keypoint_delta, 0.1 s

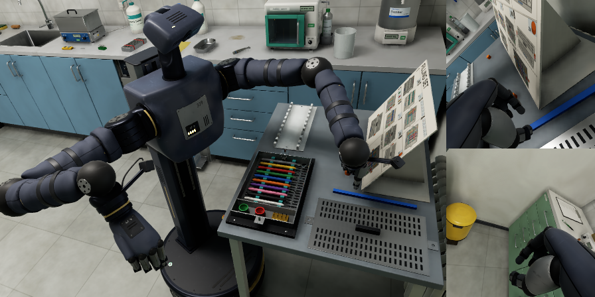R -225 624 426, 0 100 0, 69 0 -72, 5, tips 15 33 124, 16 61 125, 6 44 74, -10 40 66, -21 39 59. L 314 758 744, 0 100 0, -42 0 -91, 10, tips 15 -29 124, 15 -65 126, 6 -44 74, -9 -41 66, -22 -39 60. Base. Camera 1707, -8 61 79, 99 13 0

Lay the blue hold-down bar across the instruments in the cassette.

R500500500497500504503500497t500500500i500500500m500501499r500501499l500500500 L503503501502500503498500495t500500500i500500499m499500500r500500500l500500500
